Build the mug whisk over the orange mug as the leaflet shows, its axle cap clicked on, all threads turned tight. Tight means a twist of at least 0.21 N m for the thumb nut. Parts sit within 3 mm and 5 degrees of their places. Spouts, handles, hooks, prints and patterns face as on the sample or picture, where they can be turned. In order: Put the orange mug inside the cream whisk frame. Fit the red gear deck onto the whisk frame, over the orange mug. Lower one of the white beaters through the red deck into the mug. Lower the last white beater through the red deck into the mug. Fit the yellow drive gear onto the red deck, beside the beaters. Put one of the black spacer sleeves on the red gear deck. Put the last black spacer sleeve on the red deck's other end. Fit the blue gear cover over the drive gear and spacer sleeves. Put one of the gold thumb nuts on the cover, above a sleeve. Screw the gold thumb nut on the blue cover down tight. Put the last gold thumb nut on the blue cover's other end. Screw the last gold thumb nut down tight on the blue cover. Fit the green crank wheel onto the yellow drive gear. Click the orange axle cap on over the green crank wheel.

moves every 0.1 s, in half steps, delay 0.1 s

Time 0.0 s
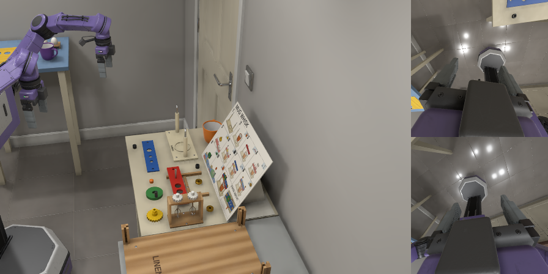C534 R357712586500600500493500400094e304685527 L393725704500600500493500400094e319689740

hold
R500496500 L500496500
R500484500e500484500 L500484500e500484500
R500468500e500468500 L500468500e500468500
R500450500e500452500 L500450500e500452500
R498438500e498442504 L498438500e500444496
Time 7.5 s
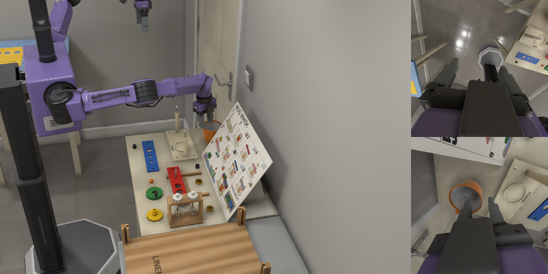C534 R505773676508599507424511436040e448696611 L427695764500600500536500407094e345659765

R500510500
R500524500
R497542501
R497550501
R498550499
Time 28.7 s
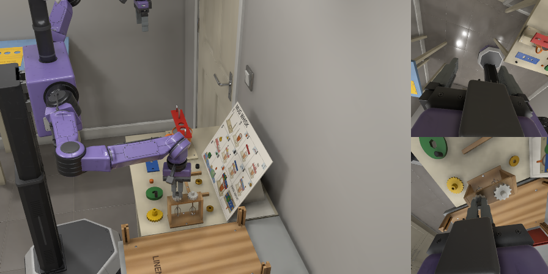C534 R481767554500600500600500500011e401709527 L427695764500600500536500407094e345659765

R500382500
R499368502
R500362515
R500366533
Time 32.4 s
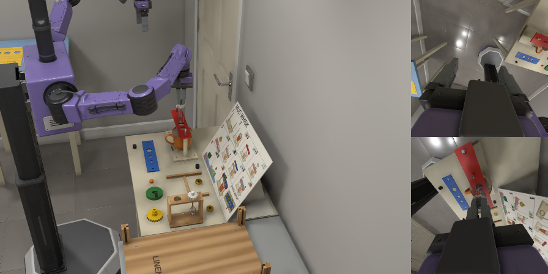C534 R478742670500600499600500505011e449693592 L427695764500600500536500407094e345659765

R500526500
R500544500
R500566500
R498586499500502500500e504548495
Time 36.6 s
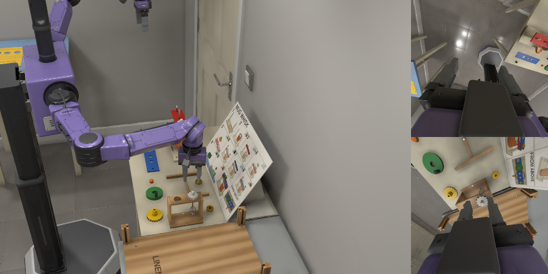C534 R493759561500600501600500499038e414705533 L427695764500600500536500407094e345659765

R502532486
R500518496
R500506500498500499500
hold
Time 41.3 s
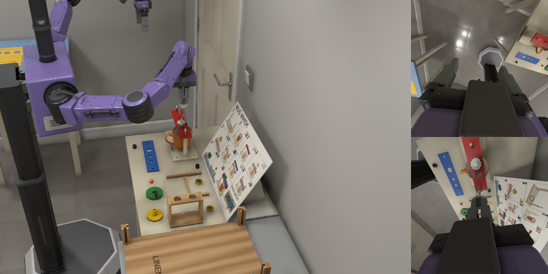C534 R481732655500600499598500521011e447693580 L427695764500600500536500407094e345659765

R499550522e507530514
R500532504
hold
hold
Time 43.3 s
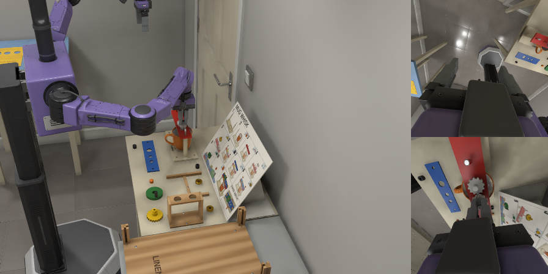C534 R480764662500600500598500522011e449709584 L427695764500600500536500407094e345658765

hold
R500502500
hold
hold
R500500500500500500514
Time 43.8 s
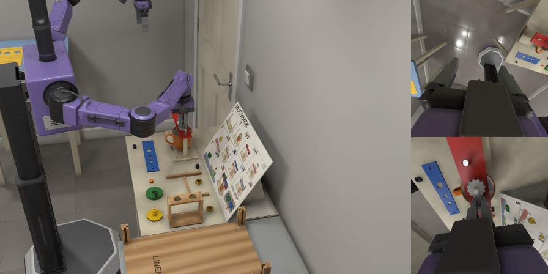C534 R480766662500600500598500521011e449710583 L427695764500600500536500407094e345658765

hold
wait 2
R500494500
R500482500
R499460493500498500500
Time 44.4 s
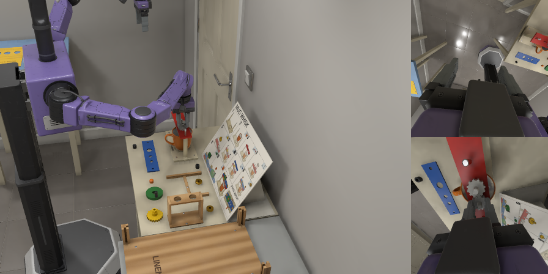C534 R480766662500600500598500521025e449710583 L427695764500600500536500407094e345658765

R496436480
R490432454500494500500e493470457
R482450419500490500500e481484425
R477482391499484502503e468500397
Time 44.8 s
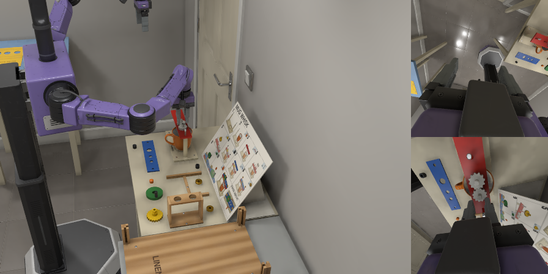C534 R480758659500600500597500523025e449706580 L427695764500600500536500407094e345658765

R474512374499482502500e456510385
R474530369499482502500e445518385
R472540369499482502500e434520384
R472542369500482500500e426514392
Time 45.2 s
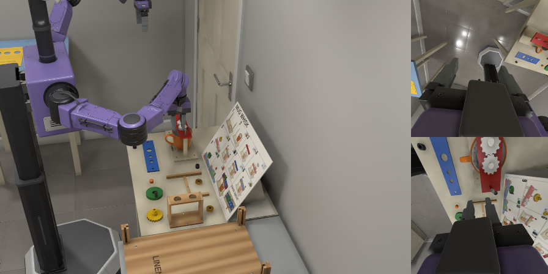C534 R476757640500600500595500532028e442707562 L427695764500600500536500407094e345659765

R471542370498482499500e419508397
R471542370497482501503e414504405
R471540370497482501500
R473540371499482502500
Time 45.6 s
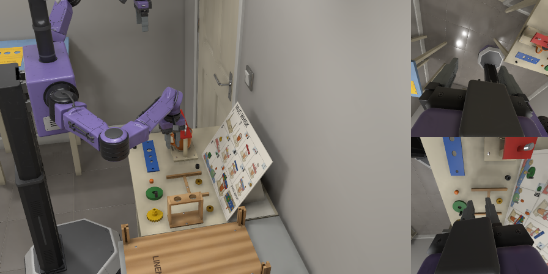C534 R471764618501600500591499542031e429709545 L427695764500600500536500407094e345659765

R473540371500482500500
R473540371500482500503
R471540370499482502500
R473540371499482502500
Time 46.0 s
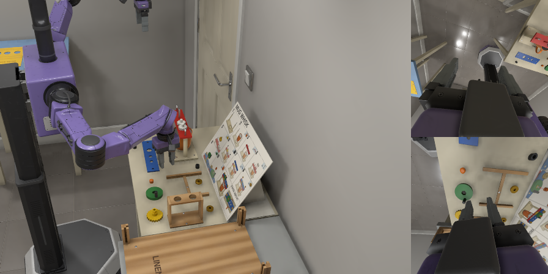C534 R467771596500600500586500551034e412706532 L427695764500600500536500407094e345659765

R473540371498482499500
R475538376498482499500
R475536385498484499500
R481538403500486500503
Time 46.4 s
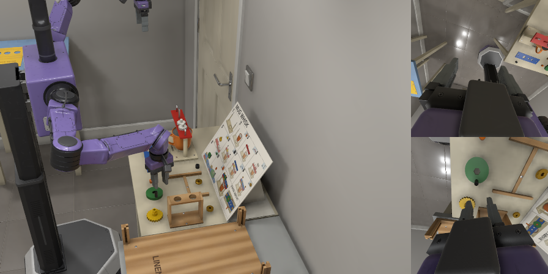C534 R462778574500600500580500560034e396703526 L427695764500600500536500407094e345659765

R484544424500490500500
R488548448
R494544471500496500500
R497532488
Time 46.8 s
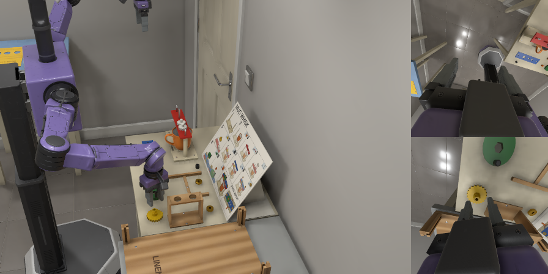C534 R459785560500600500576500565037e389702524 L427695764500600500536500407094e345659765

R499518497
hold
hold
hold
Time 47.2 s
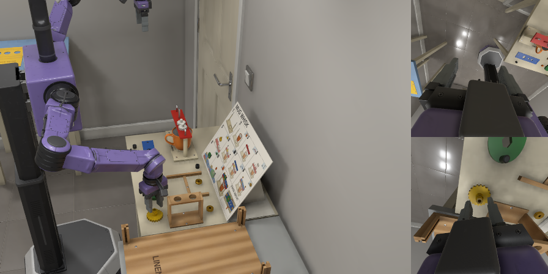C534 R459789558500600500575500566037e389702524 L427695764500600500536500407094e345659765

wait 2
R500500500500496500500
R500500500500490500500
R500500500500480500500
R500502500500472500500
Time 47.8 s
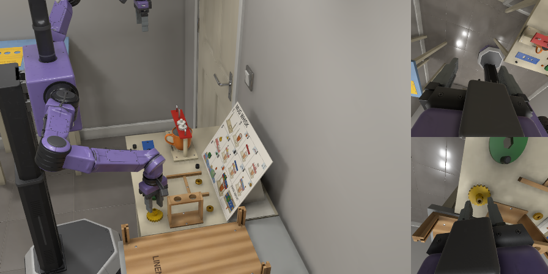C534 R459789558500600500573500568037e389702524 L427695764500600500536500407094e345659765

R500502500500464500500
R499502502500458500500
R499502502500458500500
R497504501500462500500
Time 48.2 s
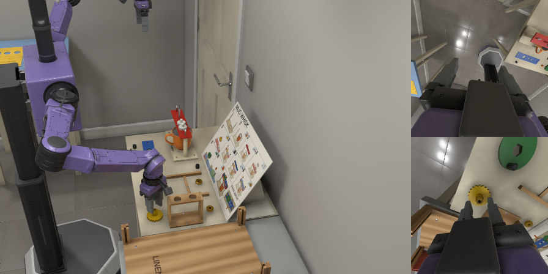C534 R459790558500600500557500582037e389702524 L427695764500600500536500407094e345659765

R498508499500470500500
R498516499500480500500
R500524500500488500500
R500528500
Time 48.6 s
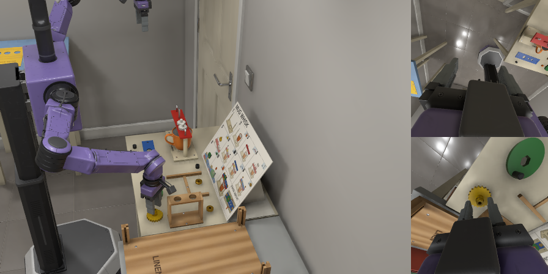C534 R459791558500600500542500591037e389703524 L427695764500600500536500407094e345659765

R500522500
hold
hold
R500500500498500499463
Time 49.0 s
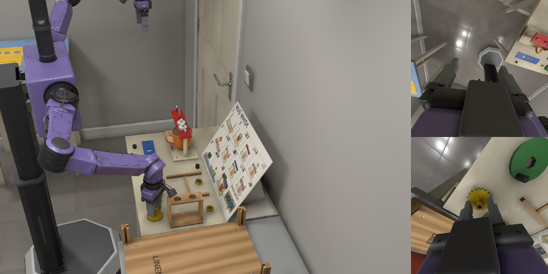C534 R459795558500600500541500591037e391703524 L427695764500600500536500407094e345659765

hold
hold
hold
R500498500
R500486500e497490501
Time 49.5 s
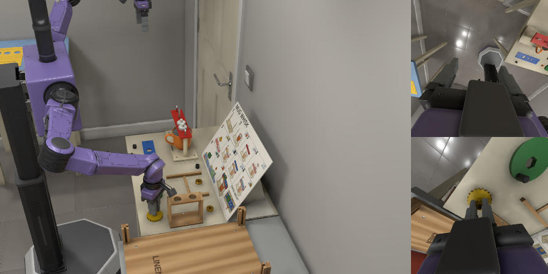C534 R459795558500600500541500591015e391703524 L427695764500600500536500407094e345659765

R501470503500502500500
R501446516500506500500
R504426535500512500500
R508424563500520500500
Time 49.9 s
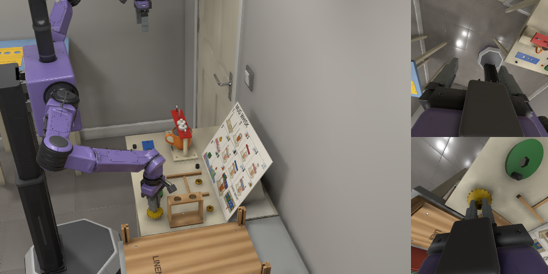C534 R459789560500600500543500590015e390702524 L427695764500600500536500407094e345659765

R512434589502528501500
R515448612502536501500
R517454627500540500500
R517456635500542500500
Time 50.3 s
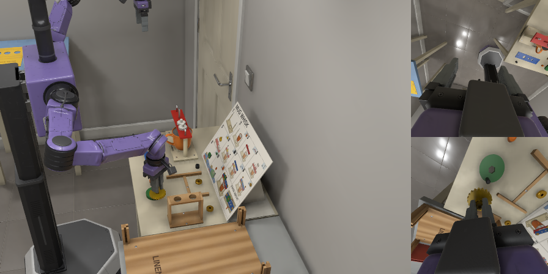C534 R461778575500600500557500582015e394702525 L427695764500600500536500407094e345659765

R518456638500544500500
R518456638502544501500
R518456638500546500500
R519456636500546500500
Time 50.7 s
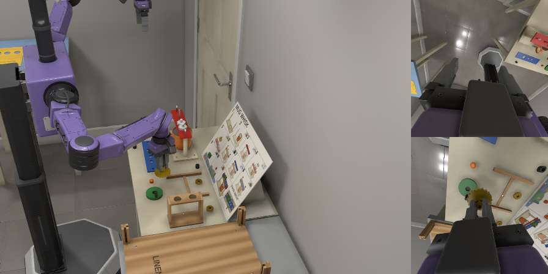C534 R464771598500600500576500565015e410706531 L427695764500600500536500407094e345659765

R518456638500546500500
R516456637502544501500e598508589
R516456637500544500500e594500598
R516456637501544498500e586492605
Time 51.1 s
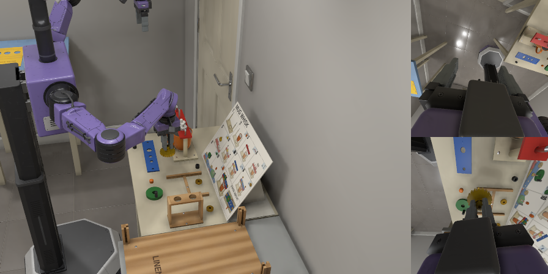C534 R467763621500600500590501543015e428708544 L427695764500600500536500407094e345659765

R517454635501544498500e576486612
R517454635501544498500
R518454638503544499500
R518456638503546499500
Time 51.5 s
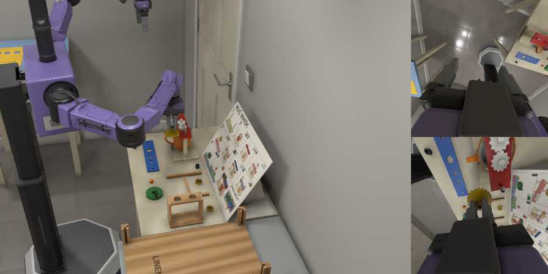C534 R470755644500600499598500519015e442706562 L427695764500600500536500407094e345658765

R519456636503546499500e537464631
R517456631500544500500e524464630
R516460624500540500500e514470627
R514476610501534498500e505478610
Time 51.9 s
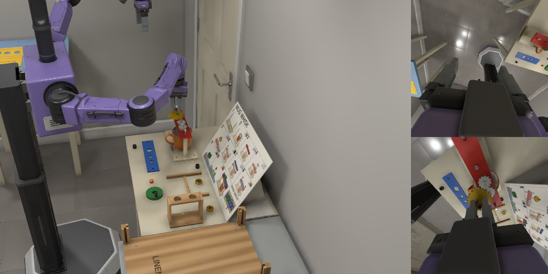C534 R473748667499600499600501493015e449700584 L427695764500600500536500407094e345659765

R512494589503528499500e499488588
R509516557503520499500e498504552
R507528527e500516524
R504526506
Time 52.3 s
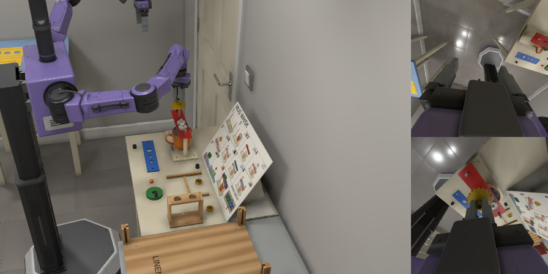C534 R475747682500600500597500477015e449697601 L427695764500600500536500407094e345659765

hold
hold
hold
hold
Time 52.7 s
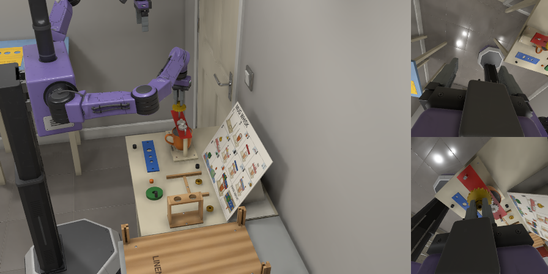C534 R475750682500600500597500476015e450699602 L427695764500600500536500407094e345658765

R503508499
R504514500
R502514501
R496508505
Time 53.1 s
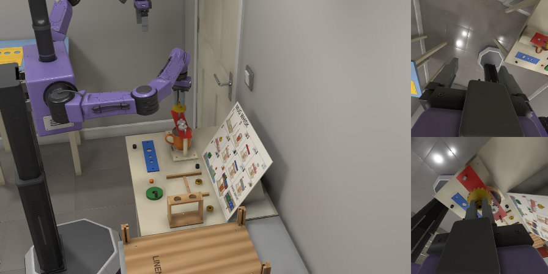C534 R475751682500600500597500476015e450699602 L427695764500600500536500407094e345658765

R493502501
R494500495
R501500494
R506502496
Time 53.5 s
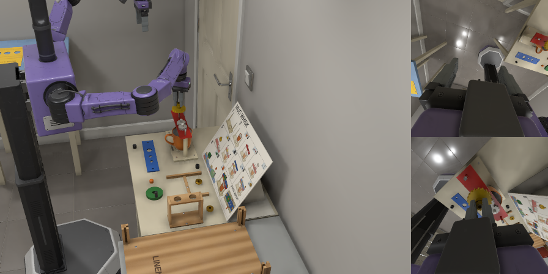C534 R475752682500600500597500476015e450700602 L427695764500600500536500407094e345658765

R506512501
R501526503
R497540501
R497548501e501528498
